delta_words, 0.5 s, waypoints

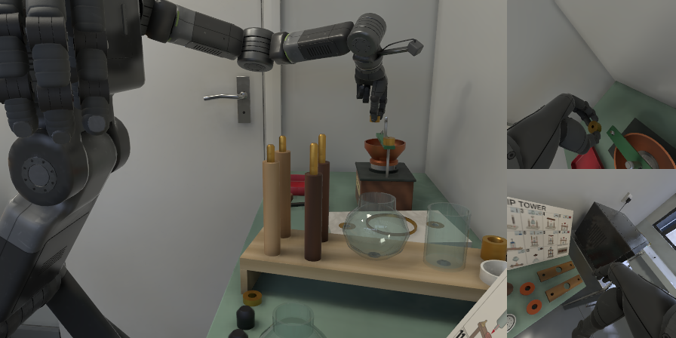R -111 29 278, 0 100 0, 36 0 -93, 96, tips 15 -12 123, 21 106 124, 4 106 125, -13 107 122, -28 104 102. L 301 164 1084, -1 100 6, -42 4 -91, 15, tips 15 -33 124, 24 -63 125, 6 -63 125, -10 -43 56, -22 -42 51. Base. Camera 377, -1 26 96, 100 3 0

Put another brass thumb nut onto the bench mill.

R near 1 L right 13 down 7 near 22 ccw 16 close 15t501482494i498510497m500509496r500500500l501501500 B500500500
